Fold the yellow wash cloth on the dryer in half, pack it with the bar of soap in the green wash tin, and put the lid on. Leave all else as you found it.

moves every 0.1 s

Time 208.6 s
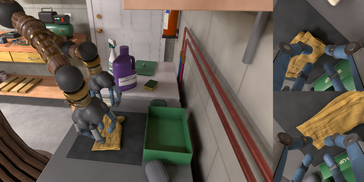C532 R465627377521596516594475523044t500469679i531500679m500532679r469500678e376521430 L467626424526596493518502598045t500532679i532500679m500468679r468500679e394584515

R504503500498494503500 L505502497501489503500
R504503500498494502500 L505502497501489503500
R505502499498494502500 L505503497501489503500
R505502499498494502500 L505503497501488503500
R505503500498494502500 L505503497500488503500
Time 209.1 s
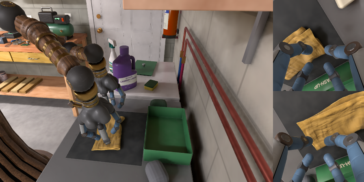C532 R468629377514598514592481535044t500469679i531500679m500532679r469500678e378524426 L470629423521598500496501600045t500532679i532500679m500468679r468500679e398584507

R505503499497494502500 L506502497500489503500
R505503499497495502500 L505502497500489503500
R505503500498495502500 L505502497500489503500
R505502500498494502500 L505503497500489503500
R504502499498494502500 L506503497500489503500
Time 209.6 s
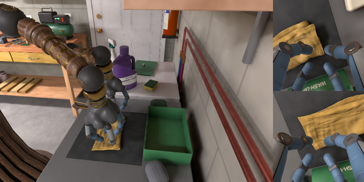C532 R471631377509599511588487546044t500469679i531500679m500532679r469500678e380527423 L474631422514599503475501597045t500532679i532500679m500468679r468500679e401583501

R504503499498494502500 L505502497499489503500
R504503500497494502500 L505502497499489503500
R505502500497494501500 L505502498499489503500e507495490
R505502500497495501500 L505503498499489503500e507494491
R505503499498495502500 L506502497499488502500
